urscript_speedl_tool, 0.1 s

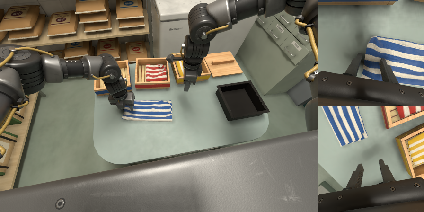R 125 536 414, 1 100 0, 8 0 100, 40. L -169 674 365, 3 100 0, 100 -3 -6, 46. Camera 688, 0 87 49, 100 0 0

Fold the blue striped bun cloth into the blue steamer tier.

speedl(in_tool([0.000, 0.000, 0.000, 0.00, 0.00, 0.00]), a=5) # right
rq_move(162) # right
speedl(in_tool([0.001, 0.006, 0.011, 0.00, 0.00, 0.00]), a=5) # left
rq_move(160) # left
